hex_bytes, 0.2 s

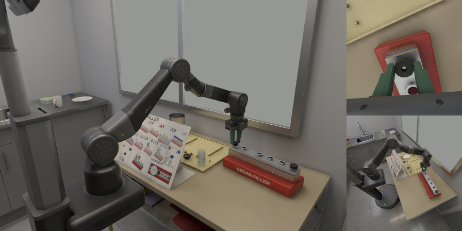R 311 529 1140, 0 100 0, 89 0 46, 30. Base. Camera 665, -1 32 95, 100 2 0

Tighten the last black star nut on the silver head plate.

8008008008017FED8DFFF800800800
